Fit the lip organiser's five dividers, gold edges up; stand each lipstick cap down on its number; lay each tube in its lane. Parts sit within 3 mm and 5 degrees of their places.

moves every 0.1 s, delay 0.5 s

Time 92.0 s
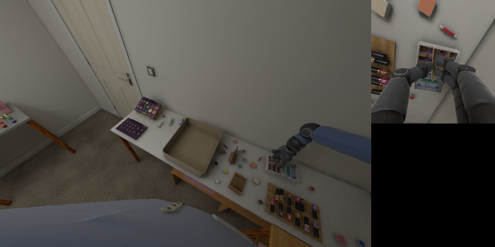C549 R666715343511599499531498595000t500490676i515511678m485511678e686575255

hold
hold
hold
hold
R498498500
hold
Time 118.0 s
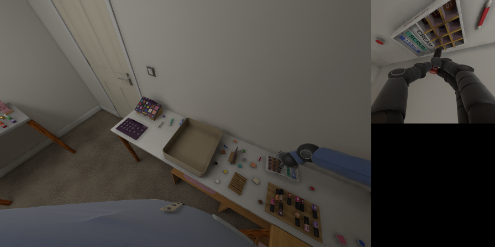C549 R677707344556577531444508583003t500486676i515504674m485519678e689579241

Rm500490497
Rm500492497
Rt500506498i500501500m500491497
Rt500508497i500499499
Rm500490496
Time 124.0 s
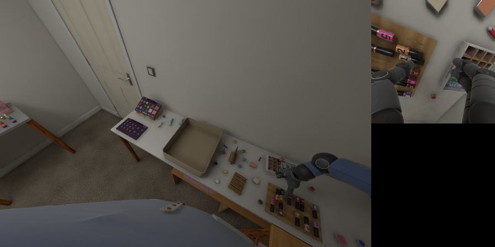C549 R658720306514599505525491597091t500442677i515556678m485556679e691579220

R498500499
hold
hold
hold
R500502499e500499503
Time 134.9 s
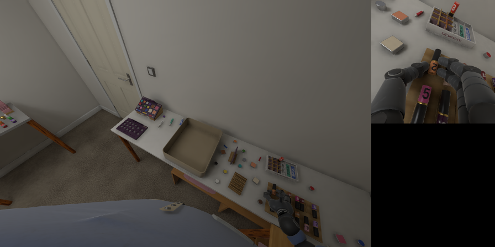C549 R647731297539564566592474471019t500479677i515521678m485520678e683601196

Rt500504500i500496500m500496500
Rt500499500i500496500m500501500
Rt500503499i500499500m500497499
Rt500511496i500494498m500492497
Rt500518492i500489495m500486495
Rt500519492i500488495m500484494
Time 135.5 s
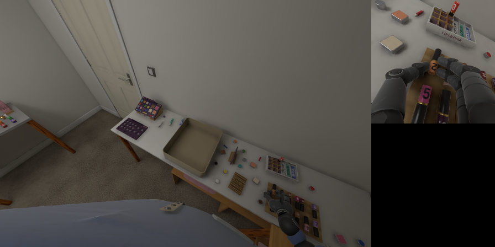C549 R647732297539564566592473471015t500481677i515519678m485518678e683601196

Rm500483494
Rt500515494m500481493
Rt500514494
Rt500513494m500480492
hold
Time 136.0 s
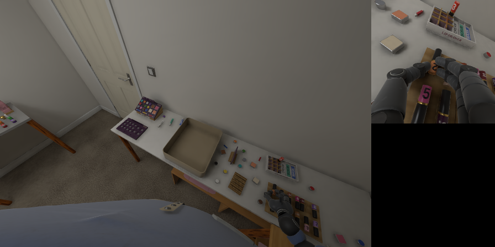C549 R647732297539564566592473472008t500484676i515512676m485518678e683601196

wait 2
R500499499
R500497499
R500491499
R499484500e505487498
R500478503498498497500t500508497i500504502m500483493
R502476508494495492500t500502499i500508503m500487495
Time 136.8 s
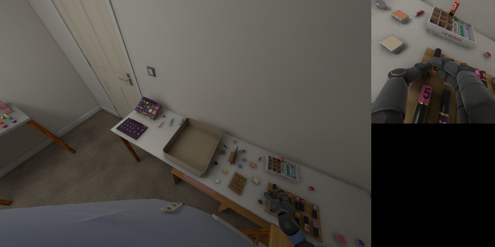C549 R647732297539564566592473471003t500487675i515504673m485519679e683601196

R505477517488489485500i500507503
R508480525482484480500t500504499
R510482529479481477500t500508497i500499500m500487495
R511482530477479476500t500511496i500497499m500486495
R511484530476479477500t500513495i500495498m500485494e507484517
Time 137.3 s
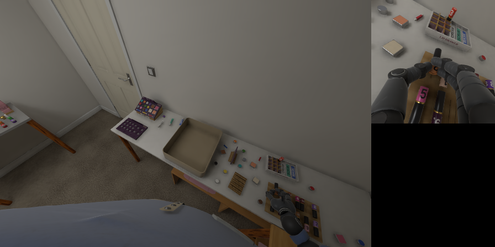C549 R647725297540565565592470474004t500486675i515505673m485519679e684598196

R510486529476479479500t500514494i500495498m500483493
R509488528477480481500t500515493i500495498m500481492
R508490525478481483500
R508491524479483485500t500515494i500497499m500479492
R507492521481484487500
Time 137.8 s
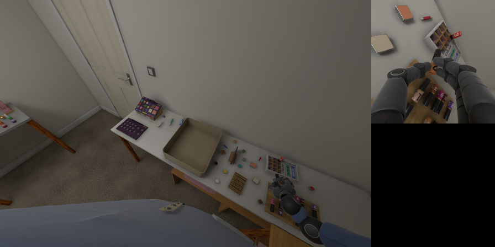C549 R653716310546569555575436518006t500484676i515509675m485518678e687592200

R507493520481484488500
R506494520480484488500
R507495521480484488500t500511496i500502501m500482493
R507495522479483489500t500508497i500504502m500483494
R509495525476481488500t500507497m500484494
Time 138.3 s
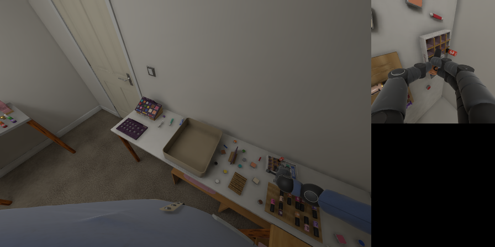C549 R658712324552573544538434564002t500486675i515503673m485519679e689588210

R509495528473479487500t500506497i500504501m500485494e489515553
R509495530471477487500t500506498i500503501m500486495e488510557
R510496530471477488500t500506498m500485494e486507555
R509498527472479489500t500509496i500499500m500483493e487504551
R507499523476482491500t500510496m500483493
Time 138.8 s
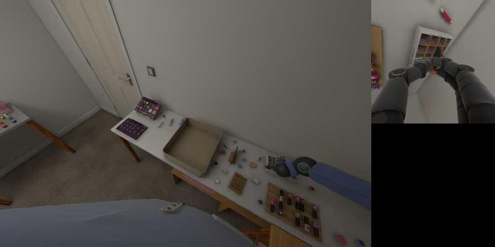C549 R663709335555575535502457590003t500486676i515505674m485519679e687594223

R504499517482487494500m500483493
R501502509489492496500t500510496
R500504503494496498500t500508497i500501500m500484494
R499505501t500504499i500504502m500487496
Rt500503499i500505502m500489496
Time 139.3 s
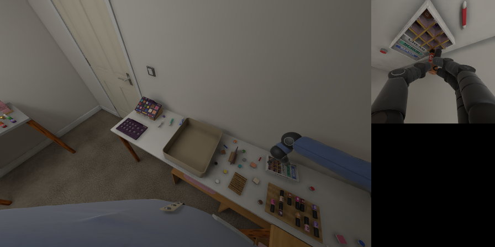C549 R670708349560577521459507591005t500485676i515507675m485518678e682598248

R498500499
Rm500491497
hold
Rm500491497
hold
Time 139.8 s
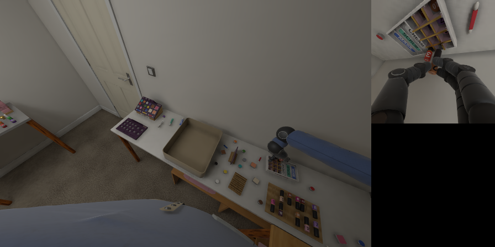C549 R671710352561577517450522584007t500484677i515508675m485518679e679599258

hold
hold
hold
hold
hold
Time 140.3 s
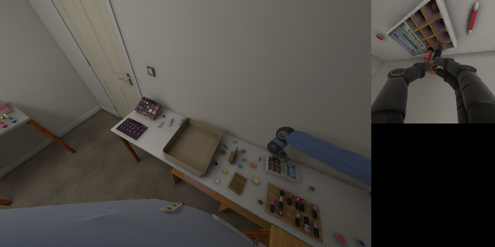C549 R671710352561577517450522584009t500483677i515511676m485518678e679599258

hold
hold
hold
hold
hold
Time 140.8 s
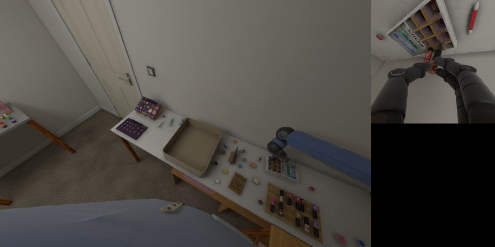C549 R671710352561577517450521584009t500483677i515511676m485518678e679599258

hold
hold
hold
R498505500498500499500
R499513500497500499500
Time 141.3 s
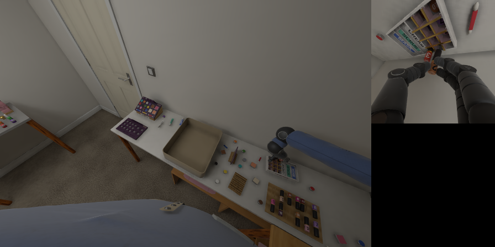C549 R671710352561577517450521584009t500483677i515511676m485518678e679599258

R498519500
R499519499499500499500
R498515498t500506498m500490497
R499508499t500505498
R498503499
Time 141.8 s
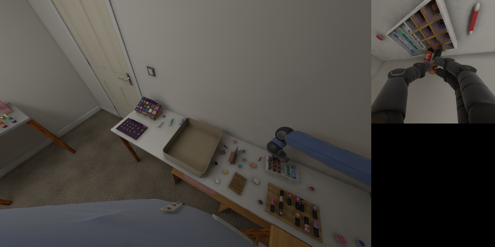C549 R671712353562577515450523583009t500483677i515511676m485518678e678600259

R498501499
R498500499
hold
hold
Rt500506498
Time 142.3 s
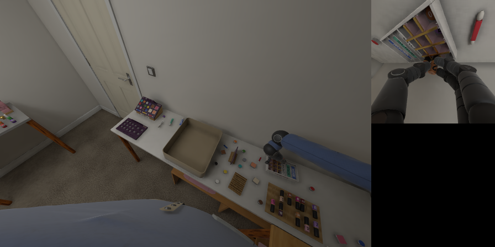C549 R671720353562577514450525583009t500483677i515511676m485518679e676604261

Rt500503499m500495498
Rt500500499m500500501
Rt500498500i500502500m500502500
Rt500497500i500503500m500503500
Rt500496500i500505500m500504499
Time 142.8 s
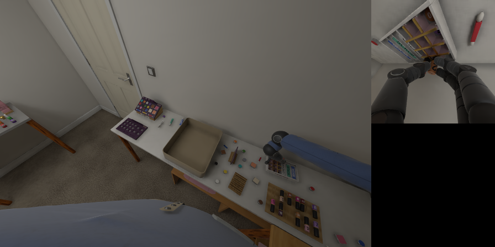C549 R671721353562577514450525583009t500483677i515511676m485517679e676604261

hold
Ri500505501m500501500
Ri500504501
Ri500504501m500499500
hold
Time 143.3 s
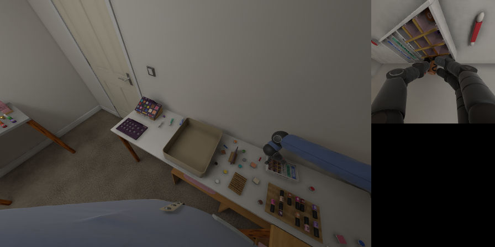C549 R671721352562577514450525583013t500480677i515513676m485519679e676604260

R499496499
R499491499
R498485500
R498480500e504492500
R498482500e504491501
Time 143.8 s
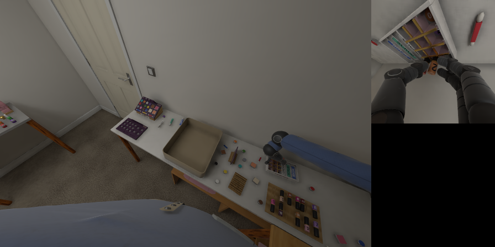C549 R671721352562577514450525583020t500478677i515519677m485521679e676604260

R499488500
R498495499
hold
hold
hold
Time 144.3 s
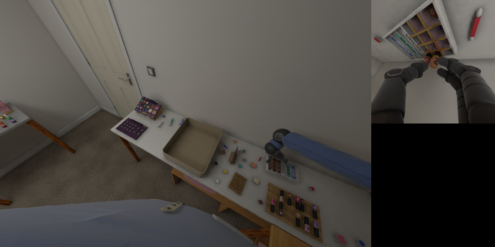C549 R671715353562577515450524583020t500478677i515520677m485521679e677602260

hold
R497490495504503501500
R496483489509507502500e510488486
R494482479517513505500e515486471
R492487471523519508500
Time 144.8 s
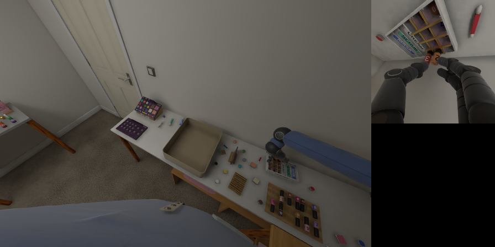C549 R671713352562577514450525583020t500478677i515520677m485521679e677601261

R491493465527523510500
R491496464529524511500
R491499465528523512500
R491500466527522513500
R491502469525521513500e511479444
